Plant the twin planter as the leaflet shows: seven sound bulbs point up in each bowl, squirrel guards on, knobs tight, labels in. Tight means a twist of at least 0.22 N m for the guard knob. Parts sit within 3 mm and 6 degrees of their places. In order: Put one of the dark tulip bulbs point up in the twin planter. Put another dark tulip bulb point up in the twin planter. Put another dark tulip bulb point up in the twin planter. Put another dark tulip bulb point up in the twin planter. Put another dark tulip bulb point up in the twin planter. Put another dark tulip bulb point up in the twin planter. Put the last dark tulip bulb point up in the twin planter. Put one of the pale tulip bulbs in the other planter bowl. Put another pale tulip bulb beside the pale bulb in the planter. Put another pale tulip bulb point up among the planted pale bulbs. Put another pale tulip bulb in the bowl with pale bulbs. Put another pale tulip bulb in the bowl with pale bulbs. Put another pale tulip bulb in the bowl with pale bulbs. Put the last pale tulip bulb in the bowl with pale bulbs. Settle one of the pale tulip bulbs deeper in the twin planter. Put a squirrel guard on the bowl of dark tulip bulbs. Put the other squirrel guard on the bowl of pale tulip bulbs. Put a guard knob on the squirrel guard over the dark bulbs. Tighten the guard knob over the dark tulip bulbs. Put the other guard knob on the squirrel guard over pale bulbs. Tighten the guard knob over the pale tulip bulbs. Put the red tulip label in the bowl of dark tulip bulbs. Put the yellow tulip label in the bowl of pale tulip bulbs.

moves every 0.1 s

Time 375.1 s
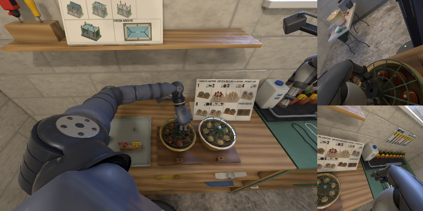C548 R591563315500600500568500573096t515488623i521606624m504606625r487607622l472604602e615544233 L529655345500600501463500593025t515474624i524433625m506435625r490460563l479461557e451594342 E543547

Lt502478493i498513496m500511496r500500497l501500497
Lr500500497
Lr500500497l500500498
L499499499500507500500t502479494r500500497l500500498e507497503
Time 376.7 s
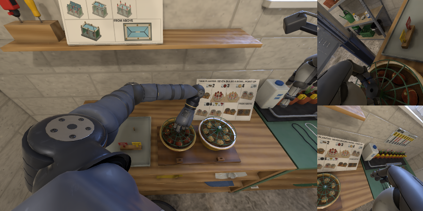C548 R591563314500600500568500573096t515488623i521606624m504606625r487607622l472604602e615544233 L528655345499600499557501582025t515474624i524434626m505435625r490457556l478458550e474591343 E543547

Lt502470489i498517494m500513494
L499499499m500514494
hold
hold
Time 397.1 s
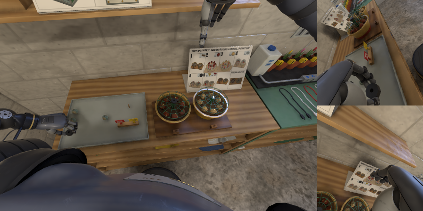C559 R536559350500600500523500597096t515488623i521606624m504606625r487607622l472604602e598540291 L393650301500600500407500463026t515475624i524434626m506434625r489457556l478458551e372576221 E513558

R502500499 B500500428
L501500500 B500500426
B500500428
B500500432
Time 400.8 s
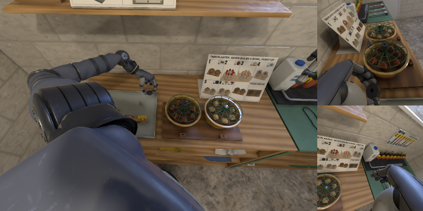C558 R596559310500600500573500569096t515488623i521606624m504606625r487607622l472604602e615540227 L490643360511589456405497470026t515475624i525434626m506435625r489457556l478458551e405584321 E546557

L545495507496486500500
L544495505497486500500
L543495504498487500500
L541495503499488500500
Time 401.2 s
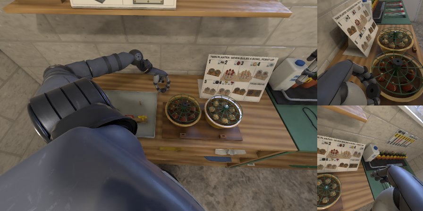C558 R596559310500600500573500569096t515488623i521606624m504606625r487607622l472604602e616540228 L509641363519587454412494453026t515475624i525434626m506435625r489457556l478458551e413586329 E546557

L540496501500488501500
L538497499501488502500
L537496499502488503500
L537496498502488503500
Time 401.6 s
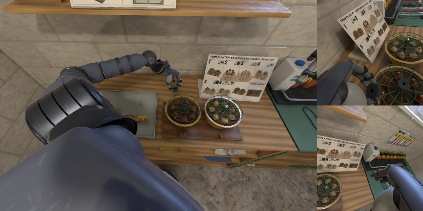C558 R596559310500600500573500569096t515488623i521606624m504606625r487607622l472604602e616540228 L525640363523588459422492438026t515475624i525434626m506435625r489457556l478458551e422591333 E546557

L539496497502488503500
L541496497502487504500
L545495495503485505500
L549496493504484507500
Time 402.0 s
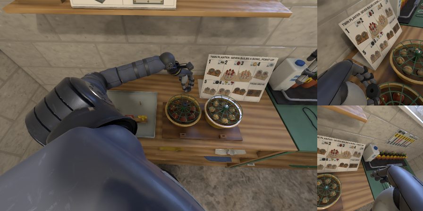C558 R596559310500600500573500569096t515488623i521606624m504606625r487607622l472604602e616540227 L544638362524591467436489424026t515475624i525434626m506435625r489457556l478458551e437600335 E546557

L554496490505482509500
L558496487505480510500i497512496m500504499
L561498483506478511500
L562500480507477512500
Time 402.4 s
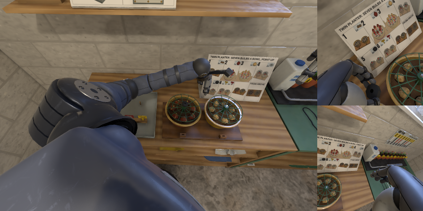C558 R596559310500600500573500569096t515488623i521606624m504606625r487607622l472604602e616540227 L568637356518596480464488408026t515476624i523435626m506435625r489457556l478458551e467609334 E546557

L561502476508477513500e591495483
L558506473508478514500e588485477
L549511474507479512500e577484471
L538517476507482509500
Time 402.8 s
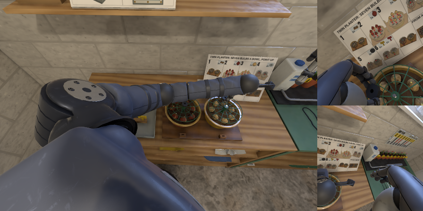C558 R596559311500600500573500569096t515488623i521606624m504606625r487607622l472604602e615540228 L590641346505600495497495400026t515476625i523435626m506435625r489457556l478458551e503605325 E546557

L524522482506486506500
L513523489503490504500
L505516496501494502500
hold
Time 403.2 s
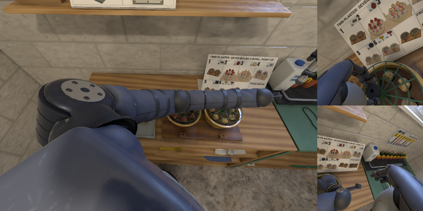C558 R596559311500600500573500569096t515488623i521606624m504606625r487607622l472604602e615540228 L596648343500600499510500400026t515476625i523435626m506435625r489457556l478458551e517602315 E546557

hold
hold
hold
L499500500500500498500
L498501501500500497500
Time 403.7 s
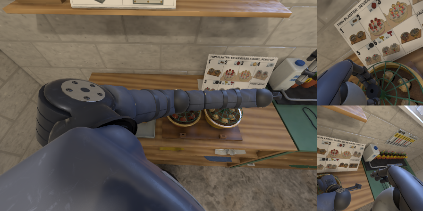C558 R596559311500600500573500569096t515488623i521606624m504606625r487607622l472604602e615540228 L596648343501600499510499400026t515476625i523435626m506435625r489457556l478458551e517602315 E546557

L498503502
L499505501500500499500
L500505500
L500504500
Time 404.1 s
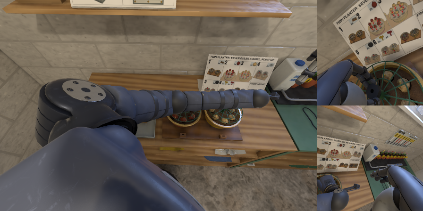C558 R596559310500600500573500569096t515488623i521606624m504606625r487607622l472604602e616540227 L596650343503600499510499400026t515476625i523435625m506435625r489457556l478458551e516604315 E546557

Lt502484496i499510497m500503499
L499502500
hold
hold
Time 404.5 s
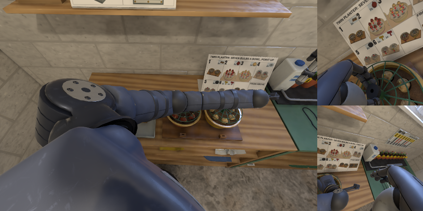C558 R596559311500600500573500569096t515488623i521606624m504606625r487607622l472604602e616540228 L596650343503600500510499400026t515476624i524435625m506435625r489457556l478458551e515604315 E546557

L500502500500513500500
L500502501500526500500
L500502501499534500500e470505522
L500502501499539500500
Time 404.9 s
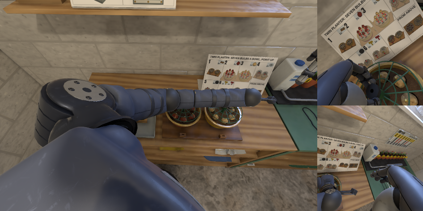C558 R596559311500600500573500569096t515488623i521606624m504606625r487607622l472604602e616540228 L596650343503600499479499402026t515475624i524435625m506435625r489457556l478458551e508606321 E546557

L500502501500543500500
L500502501500546500500
L500502500499548500500e473490526
L500502500499548500500
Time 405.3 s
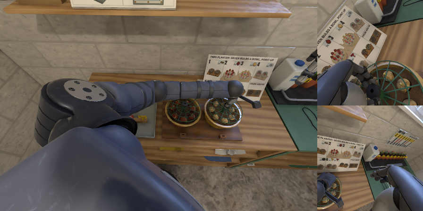C558 R596559311500600500573500569096t515488623i521606624m504606625r487607622l472604602e616540228 L596650343501600497423499436026t516475624i524435625m506435625r489457556l478458551e496604331 E546557

L500502500499546499500
L500502500499544499500
L500502500500542499500
L500502500500541500500
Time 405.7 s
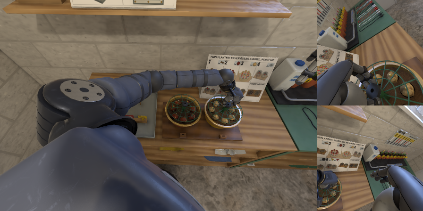C558 R596559310500600500573500569096t515488623i521606624m504606625r487607622l472604602e616540228 L597650343499600497400499495025t516475624i524434626m506435625r489457556l478458551e494598337 E546557

L500502500500538500500
L500502500499533500500
L500500500499522500500
L499497501
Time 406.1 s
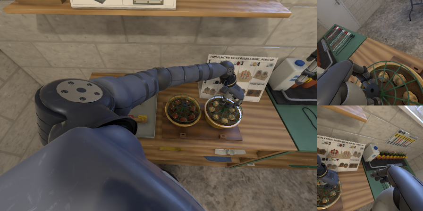C558 R596559311500600500573500569096t515488623i521606624m504606625r487607622l472604602e615540228 L597650343498600497408499540025t516475624i524434626m506435625r489457556l478458551e501594335 E546557

L499497501t500487497m500502500
hold
Lt500485497i498512497m500503499
hold
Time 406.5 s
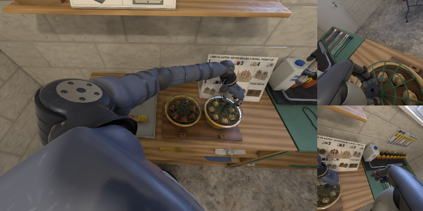C558 R596559311500600500573500569096t515488623i521606624m504606625r487607622l472604602e615540228 L596650343498600497409499541026t516474625i524434626m506435625r489457556l478458551e501594335 E546557

L499500500
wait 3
Lt501487497
Lt500494499i499506499m500502500
Lt500501500i500499500m500499500
Lt500502500i500498500m500498500
L500500500t500503500i500497500m500497500
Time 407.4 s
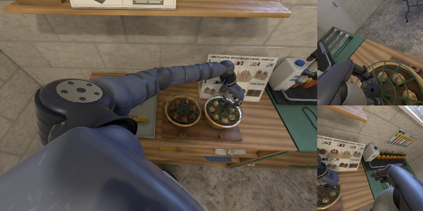C558 R596559311500600500573500569096t515488623i521606624m504606625r487607622l472604602e615540228 L596650343498600497409499541030t515476625i524431626m506433625r489457556l478458551e501594335 E546557

Lt500504500i500497500m500496500
Lt500507500i500492500m500492500r500501502l500501502
Lt500509499i500490499m500490499r500501503l500501503
Lt500506500m500492500r500500505l501503504
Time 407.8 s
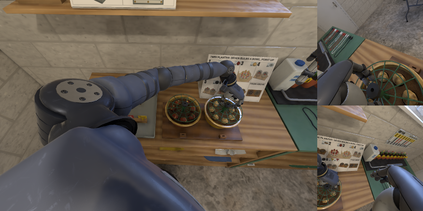C558 R596559310500600500573500569096t515488623i521606624m504606625r487607622l472604602e615540228 L596650343498600497409499541047t515484624i524422626m506423625r490458558l478460553e501594335 E546557

Lt500503500r500500505l501501505
Li500499500r500501503
L507501502501494499500r500500502l501500503
L519502506503485498500m501500500r500500502l500500502
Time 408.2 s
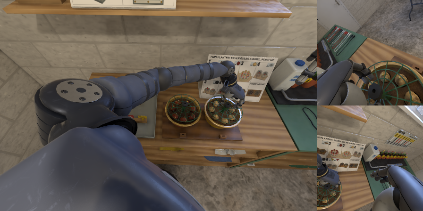C558 R596559310500600500573500569096t515488623i521606624m504606625r487607622l472604602e616540227 L599650344499600498407500535051t515486625i524420625m506421625r490459563l479461558e502594335 E546557

L523503507503479499500
L521501505502477499500r500500502l500500501
L517500502501476499500
L515499498500476499500t502496500r500501501
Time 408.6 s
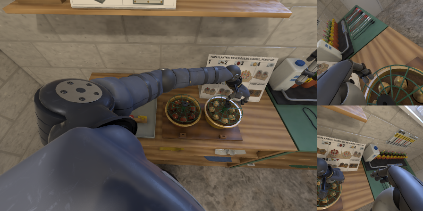C558 R596559310500600500573500569096t515488623i521606624m504606625r487607622l472604602e616540227 L606651346500600500400500502054t511490624i524420625m507421625r490459565l478461559e505594333 E546557

L510499494500476500500t504494500r500501501
L505500490500476500500t507494500
L499500488500476500500t510497500
L493502488500476500500t510503501
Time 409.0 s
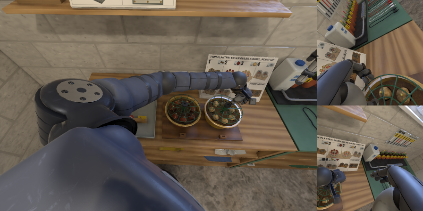C558 R596559310500600500573500569096t515488623i521606624m504606625r487607622l472604602e615540227 L608650344500600499405500469042t515477623i524420625m507421625r490460566l478461559e505595331 E546557

L486502494500476500500t508508501
L481502500500476500500t503509501e489509501
L480500507500476500500t499507500
L481502511500476501500t496506500
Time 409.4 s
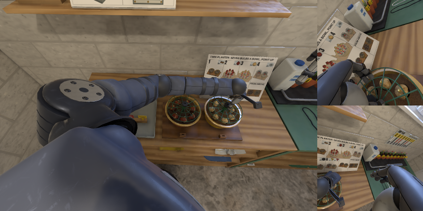C558 R596559311500600500573500569096t515488623i521606624m504606625r487607622l472604602e616540228 L601651344501600499422500437050t523485624i524420625m507421625r490460566l478461559e501599332 E546557

L484501515500476501500t494505500
L487501518501477501500t492502500
L492500520501477501500t491497500
L497500520500477501500t491493500
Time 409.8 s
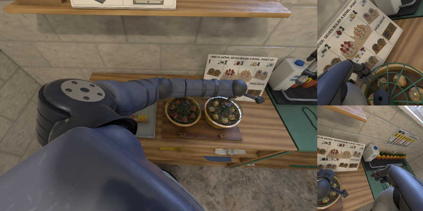C558 R596559311500600500573500569096t515488623i521606624m504606625r487607622l472604602e616540228 L597651351500600500448500414060t515496624i524420625m507421625r490460566l478461559e502601330 E546557

L503500517500477500500t494489500
L507500512500477500500t499488500
L509500504500477500500t503489500
L509500497500476501500t505494500e530489482
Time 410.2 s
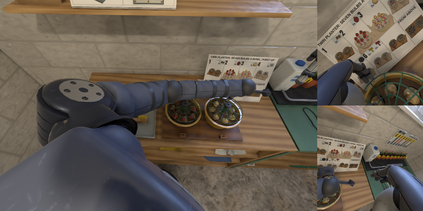C558 R596559310500600500573500569096t515488623i521606624m504606625r487607622l472604602e616540227 L598651355500600499481499402045t508481623i524420625m507421625r490460566l478461559e511599324 E546557

L507499491501476501500t507499500e530488481
L505499486501477500500t508503501e527489480
L502500483500483500500t507508501e517492486
L498501482t504512502e505498496
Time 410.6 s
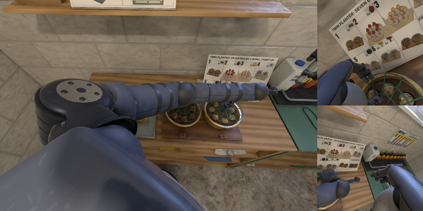C558 R596559310500600500573500569096t515488623i521606624m504606625r487607622l472604602e615540227 L599651351500600500509500400040t520475623i524420625m507421625r490460566l478461559e520595318 E546557

L493502484t499514501e495505503
L488502487t495514501
L485501493t493510500
L484501499t491505500
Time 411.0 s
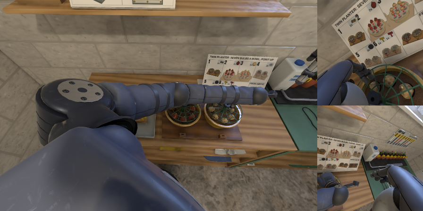C558 R596559311500600500573500569096t515488623i521606624m504606625r487607622l472604602e615540228 L595651347500600500509500400058t521493624i524420625m507421625r490460566l478461559e517598320 E546557

L485501505t491500500
L488501510t492496500
L493501513t494492500
L498500515t497490500
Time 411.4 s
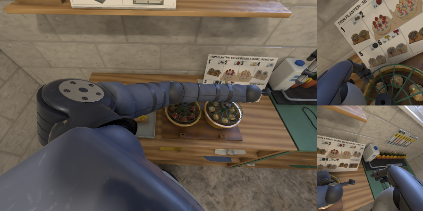C558 R596559311500600500573500569096t515488623i521606624m504606625r487607622l472604602e616540228 L591651351500600500509500400057t509492624i524420625m507421625r490460566l478461559e513599323 E546557

L504500514499500500500t501490500
L509500511t504492500
L513500506t506494500
L516500501t507498500
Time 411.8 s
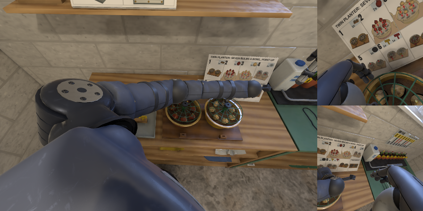C558 R596559310500600500573500569096t515488623i521606624m504606625r487607622l472604602e616540227 L595651356500600499510499400046t509481624i524420625m507421625r490460566l478461559e516596322 E546557

L516500495t508501500
L514500490t508504501
L510501486t506507501
L505501483t503509501
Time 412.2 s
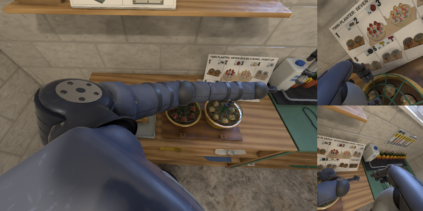C558 R596559310500600500573500569096t515488623i521606624m504606625r487607622l472604602e615540227 L599651353500600499510499400043t519478624i524420625m507421625r490460566l478461559e521594318 E546557

L499501483t500511501
L493502484t497511501
L488502488t494510501
L485501494t493507500
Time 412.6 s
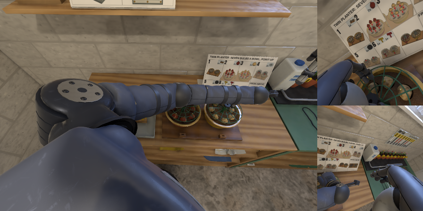C558 R596559311500600500573500569096t515488623i521606624m504606625r487607622l472604602e615540228 L597651347501600500510499400055t521491625i524420625m507421625r490460566l478461559e518597319 E546557

L484501500t492503500
L485500506t492498499e486503512
L489500510t495495500
L493501514t496492500
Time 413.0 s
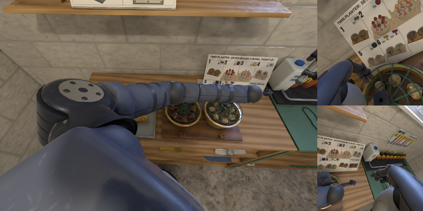C558 R596559311500600500573500569096t515488623i521606624m504606625r487607622l472604602e616540228 L592651350500600500510500400059t511494624i524420625m507421625r490460566l478461559e513599323 E546557

L498501514t500490500
L504500513t503490500
L509500511t505490500
L514500507t507492500
